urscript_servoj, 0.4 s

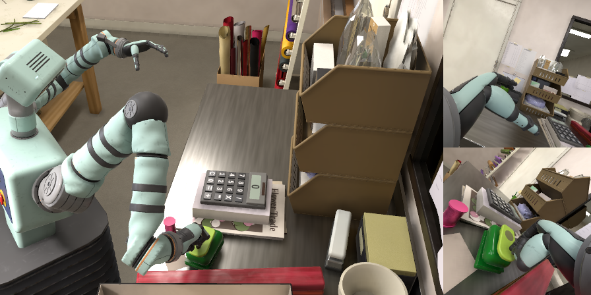R joints 147 50 104 130 50 118 -13, 268 -487 76, 37 6 -93, 92 14 37, 0, tips 18 37 67, 15 39 104, 5 36 63. L joints 57 59 -13 118 101 -45 79, 477 87 255, -8 -97 -25, -94 16 -32, 81, tips 13 10 103, 18 -89 104, 3 -89 105. Torso joints 228. Camera -101 -1097 951, 45 63 -63, 81 -58 0
servoj([2.5627, 0.8668, 1.8142, 2.2742, 0.8646, 2.0541, -0.2190]) # right
rq_move(255) # right
set_thumb([0.018, 0.037, 0.067]) # right
set_index([0.015, 0.039, 0.104]) # right
set_middle([0.005, 0.036, 0.063]) # right
servoj([0.9914, 1.0363, -0.2236, 2.0602, 1.7681, -0.7802, 1.3821]) # left
rq_move(0) # left
set_thumb([0.013, 0.010, 0.103]) # left
set_index([0.018, -0.089, 0.104]) # left
set_middle([0.003, -0.089, 0.105]) # left
set_torso([0.228])

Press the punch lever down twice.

servoj([2.5300, 0.8838, 1.8593, 2.2750, 0.9010, 2.0376, -0.2351]) # right
set_thumb([0.018, 0.038, 0.068]) # right
set_index([0.014, 0.043, 0.106]) # right
set_middle([0.005, 0.037, 0.063]) # right
servoj([0.9974, 1.0296, -0.2305, 2.0488, 1.7689, -0.7826, 1.3763]) # left
